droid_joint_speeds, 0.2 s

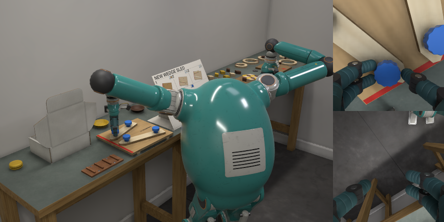R joints 137 119 -100 127 111 -98 -54, 318 -398 168, 0 0 -100, 0 100 0, 49, tips 0 -34 146, 12 32 147, -12 32 147. L joints 81 134 -77 136 -74 67 -166, 254 446 59, 0 0 -100, -99 11 0, 34, tips 0 26 145, 12 -25 146, -12 -25 146. Torso joints 437. Base. Camera -1369 655 865, 88 -25 -40, -28 -96 0

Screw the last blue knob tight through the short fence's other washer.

[0.00, 0.00, 0.00, 0.00, 0.00, 0.00, 0.00, 0.61, 0.000, 0.000, 0.000, 0.000, 0.000, 0.000, 0.000, 0.000, 0.000, -0.02, 0.01, 0.02, -0.01, 0.02, 0.01, 0.15, 0.72, 0.000, 0.000, 0.000, 0.000, 0.000, 0.000, 0.000, 0.000, 0.000, 0.000, 0.000, 0.000, 0.00]
